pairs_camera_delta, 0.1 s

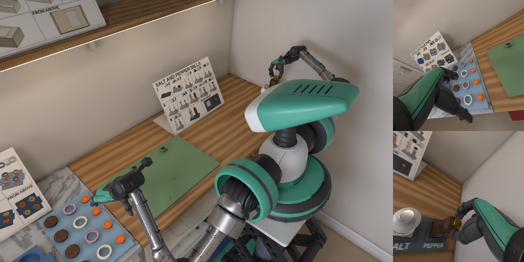R 458 -316 1668, 2 76 64, -54 -54 65, 34, tips 15 22 124, 23 71 125, 7 72 126, -10 41 66, -22 39 59. L -263 242 941, 0 75 66, 88 31 -36, 96, tips 15 12 123, 21 -106 124, 4 -106 125, -13 -107 122, -28 -104 102. Base. Camera 1037, 0 -76 -65

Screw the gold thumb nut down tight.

R: position x=+0 y=+0 z=+0 rotation rx=+0.0 ry=-17.4 rz=-14.3 grip=-1 thumb thumb_x=+0 thumb_y=+0 thumb_z=+0 index index_x=+0 index_y=+0 index_z=+0 middle middle_x=+0 middle_y=+0 middle_z=+0 little little_x=+0 little_y=+0 little_z=+0 | L: position x=+0 y=+0 z=+0 | base forward=+0 left=+0 turn_left=+0.0
